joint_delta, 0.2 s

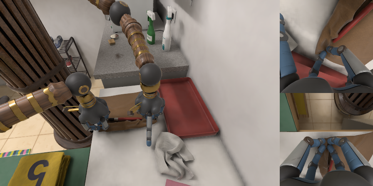R joints 62 61 -114 116 53 -84 -7, 513 -215 841, 0 0 -100, 34 94 0, 16, tips 0 -18 179, 18 1 179, 0 18 180, -18 0 180. L joints 3 61 -83 59 61 -81 72, 733 -95 840, 0 1 -100, -97 -26 0, 6, tips 0 13 179, 146 0 157, 0 -13 179, -146 0 157. Torso joints 451. Base. Camera 834 -444 1419, -26 62 -74, 94 33 -5

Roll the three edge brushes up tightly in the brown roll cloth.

R500500500500500500500488t500506499i494499499m500493499r506500499 L500500500500500500500494t500495500i500500500m500506500r500500501 B500500500
